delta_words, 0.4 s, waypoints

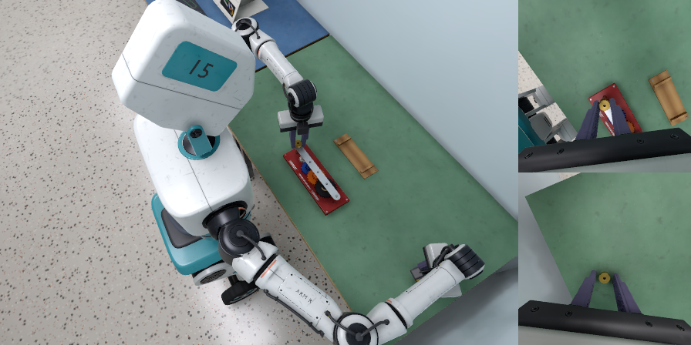R 406 1040 139, 0 100 0, -4 0 100, 39. L 68 972 573, 0 100 0, 99 0 15, 25. Base. Camera 1056, -6 90 43, 100 7 0

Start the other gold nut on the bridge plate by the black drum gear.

R right 0 tipaway 0 close 39 L right 0 tipaway 0 close 24 B500500500
